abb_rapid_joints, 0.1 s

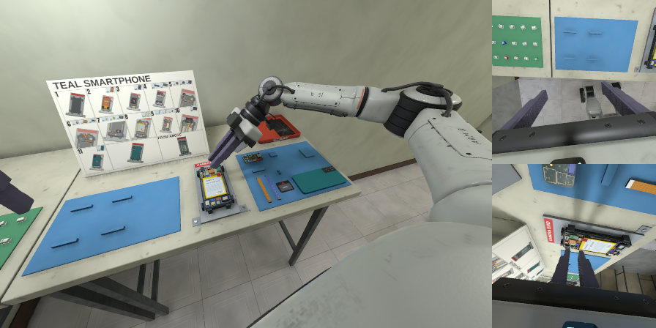R joints 94 53 -94 91 -54 59 -55, 528 -136 72, 10 68 -72, -99 14 -1, 19. L joints -34 136 55 99 128 -92 44, 418 249 208, 0 0 -100, 0 -100 0, 128. Torso joints 291. Head -28 42. Camera 144 -40 406, 65 -35 -67, -48 -88 0
T_ROB_R: MoveAbsJ [93.6,53.4,-94.2,90.9,-54.0,59.0,-54.7], vmax, fine, tool0;
T_ROB_R: g_MoveTo 19.5;
T_ROB_L: MoveAbsJ [-34.3,136.0,54.6,99.5,127.6,-92.3,44.0], vmax, fine, tool0;
T_ROB_L: g_MoveTo 128.0;
Set_torso [290.5];
Set_head [-28.5,42.0];

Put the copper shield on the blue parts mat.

T_ROB_R: MoveAbsJ [91.0,52.8,-94.3,90.4,-54.2,55.1,-54.3], vmax, fine, tool0;
